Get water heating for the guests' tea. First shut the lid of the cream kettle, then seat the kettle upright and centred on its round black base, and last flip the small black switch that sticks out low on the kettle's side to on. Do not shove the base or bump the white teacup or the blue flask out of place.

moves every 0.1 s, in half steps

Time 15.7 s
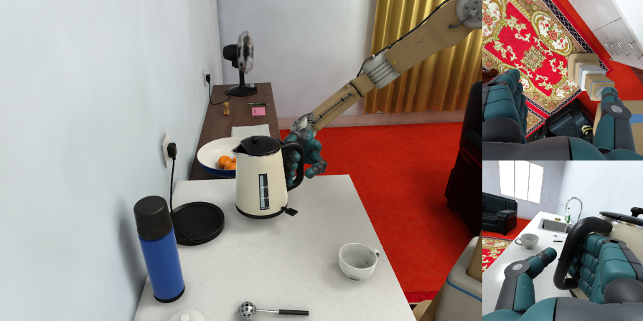C530 R533638474482502402404478517024t500474680i543523684m514523684r486523684l457523684e612588547 L701549338501600500430501572157t500597680i543407683m514407683r486407683l457407683e783483348

R431484463500524512500
R429488461500524510500i500504501
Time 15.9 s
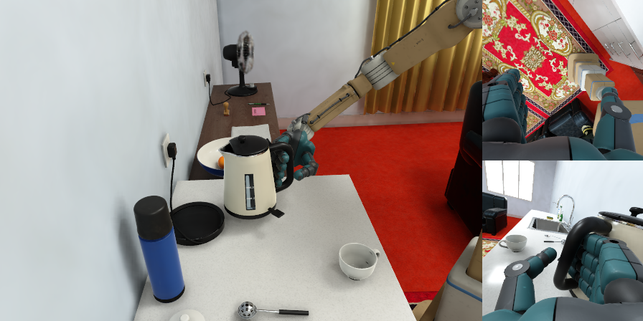C530 R527637471476502403405477523024t500474680i543523684m514523684r486523684l457523684e610589545 L701549338501600500430501572157t500597680i543407683m514407683r486407683l457407683e783484348

R429492461500524510500
R427496462500524510500
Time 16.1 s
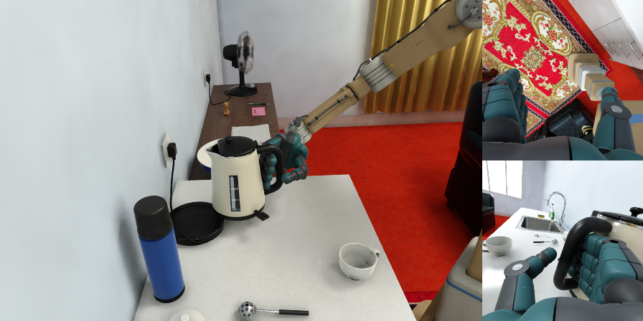C530 R516636466465502406408478534024t500474680i543523684m514523684r486523684l457523684e608591542 L700549338501600500430501572157t500597680i543407683m514407683r486407683l457407683e783484348

R429498463500522512500
R429500463502522512500
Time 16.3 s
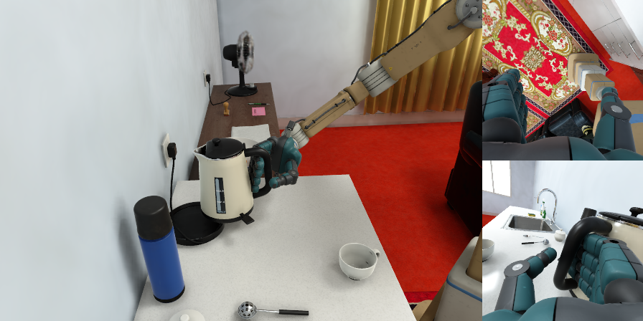C530 R508637462458502409412478541024t500474680i543523684m514523684r486523684l457523684e605593537 L700549338501600500430501572157t500597680i543407683m514407683r486407683l457407683e783484348

R427502462502522510500
R427504466502522510500
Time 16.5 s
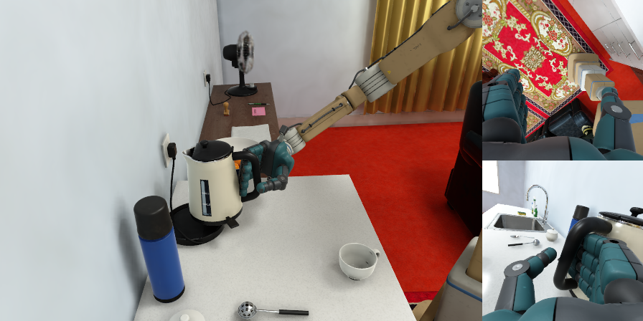C530 R499637458450502413415478548024t500474680i543523684m514523684r486523684l457523684e602595532 L700549338501600500430501572157t500597680i543407683m514407683r486407683l457407683e783484348

R432504467504518512500
R441506473504514512500
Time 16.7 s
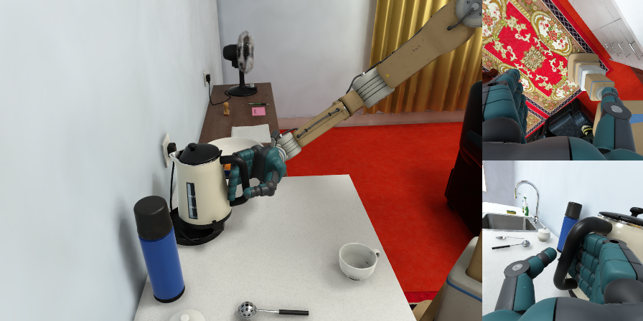C530 R491639455445502417419478554024t500474680i543523684m514523684r486523684l457523684e598597525 L700549338501600500430501572157t500597680i543407683m514407683r486407683l457407683e783484348

R452504480504512512500
R469504487
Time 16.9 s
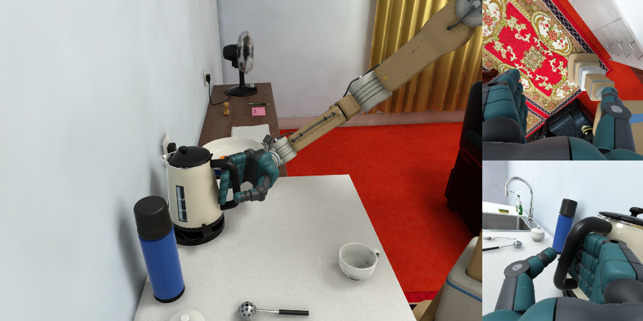C530 R485640452441501419421478557024t500474680i543523684m514523684r486523684l457523683e595598519 L700549338501600500430501572157t500597680i543407683m514407683r486407683l457407683e783484347

R483498493506504509500
R495496497
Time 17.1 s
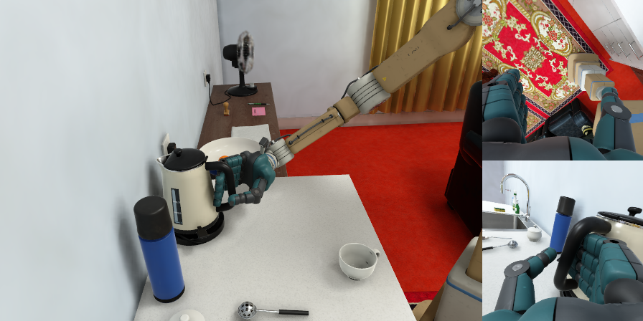C530 R482641451440502420422478558024t500474680i543523683m514523683r486523683l457523683e593597516 L700549338501600500430501572157t500597680i543407683m514407683r486407683l457407683e783485347

Ri500504501
hold
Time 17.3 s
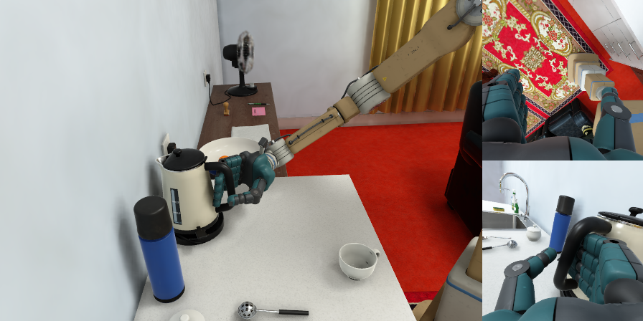C530 R482641451440502420422478558024t500474680i543523683m514523683r486523683l457523683e593598516 L700549338501600500430501572157t500597680i543407683m514407683r486407683l457407683e783484347

R502492498504500512500
R502494498
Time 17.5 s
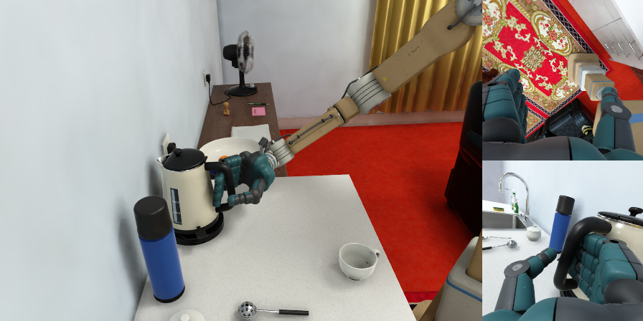C530 R482641451440502420422478559024t500474680i543523683m514523683r486523683l457523683e593598516 L700549338501600500430501572157t500597680i543407683m514407683r486407683l457407683e783484348

R508500497
R514506498504500513500
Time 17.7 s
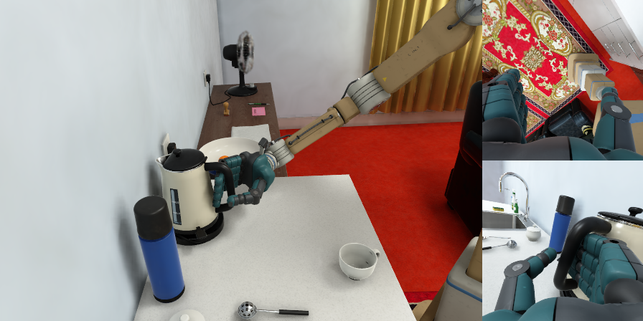C530 R482641451440502420422477558024t500474680i543523683m514523683r486523683l457523683e593598516 L700549338501600500430501572157t500597680i543407683m514407683r486407683l457407683e783484348

R510508498
R502506500
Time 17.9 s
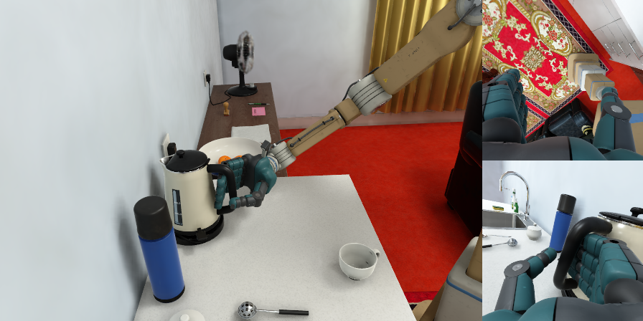C530 R483643451439501421423476559024t500474680i543523683m514523683r486523683l457523683e593599515 L700549338501600500430501572157t500597680i543407683m514407683r486407683l457407683e783484348

R500506498
R500508498503500508500
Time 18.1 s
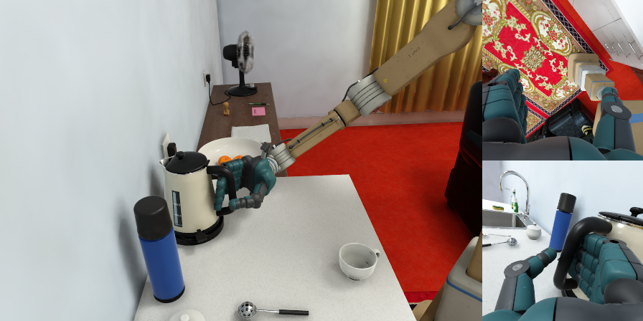C530 R483644451439501420423476559024t500474680i543523683m514523683r486523683l457523683e592598512 L700549338501600500430501572157t500597680i543407683m514407683r486407683l457407683e783484348

R502506500503500506500
R504502499503500504500
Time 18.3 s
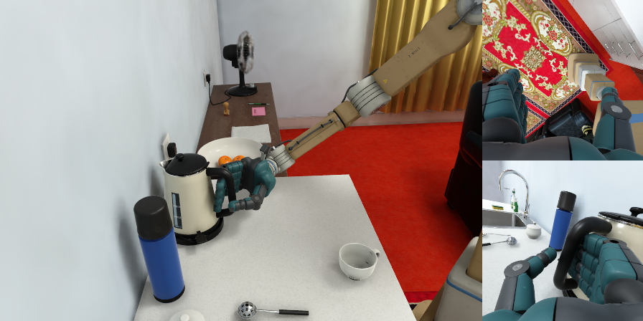C530 R483645451439502421422477559024t500474680i543523683m514523683r486523683l457523683e591598511 L700549338501600500430501572157t500597680i543407683m514407683r486407683l457407683e783484348

R506504501
hold
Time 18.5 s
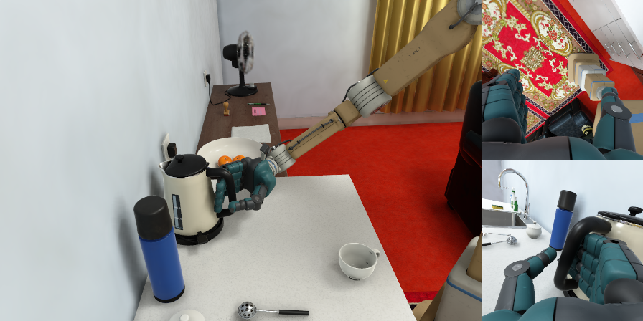C530 R483645451439502421422477559024t500474680i543524684m514524684r486524684l457524684e591598511 L701549338501600500430501572157t500597680i543407683m514407683r486407683l457407683e783484348

hold
hold
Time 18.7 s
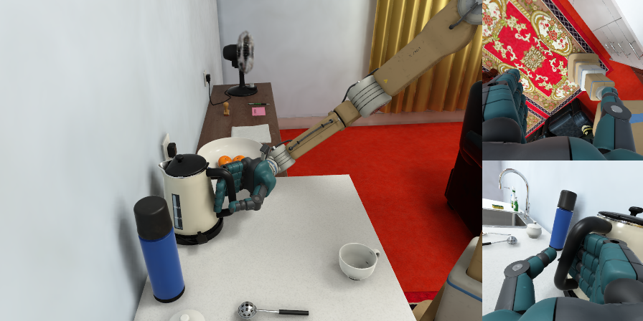C530 R483646451439502421422477559024t500474680i543524684m514524684r486524684l457524684e591598511 L701549338501600500430501572157t500597680i543407683m514407683r486407683l457407683e783483348

hold
hold
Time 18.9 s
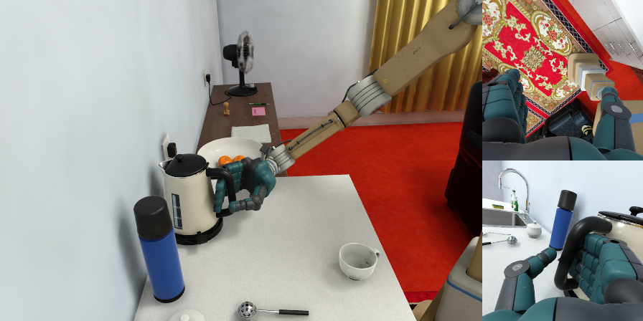C530 R483646451439502420422477559025t500474680i543524684m514524684r486524684l457524684e591598511 L701549338501600500430501572157t500597680i543407683m514407683r486407683l457407683e783483348

Ri500502501l500501500
hold
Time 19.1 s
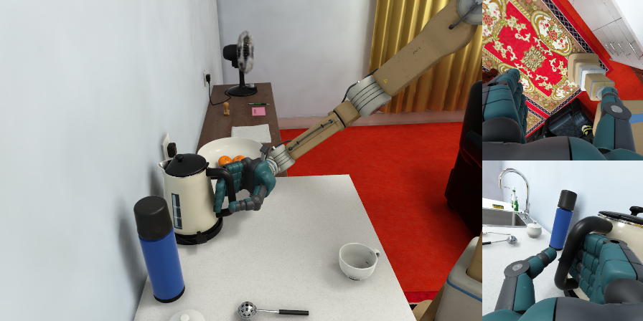C530 R483646451439502420422476558025t500474680i543525684m514525684r486525684l457525684e591598511 L701549338501600500430501572157t500597680i543407683m514407683r486407683l457407683e783483348

hold
Ri500501500
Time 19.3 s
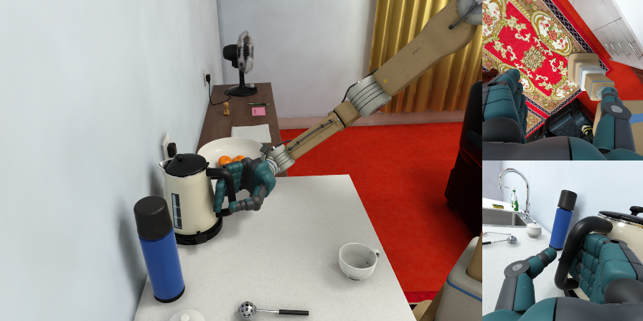C530 R483646451439502420422476558025t500474680i543525684m514525684r486525684l457525684e591598511 L701549338501600500430501572157t500597680i543407683m514407683r486407683l457407683e783483348

R504500501501500504500
R504500499500502502500i500500501l500499499
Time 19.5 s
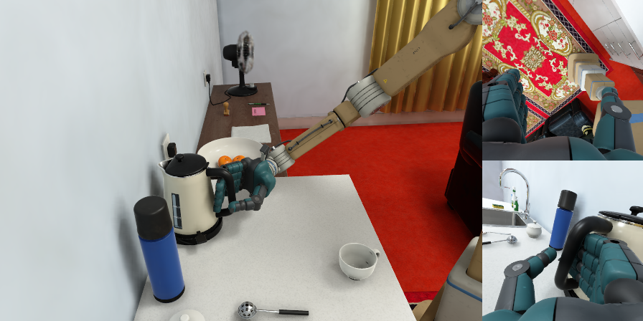C530 R483646451440502420422476558025t500474680i543525684m514525684r486525684l457525684e591598510 L701549338501600500430501572157t500597680i543407683m514407683r486407683l457407683e783484348

R504500499498504498500i500499500
R506502497495508495500
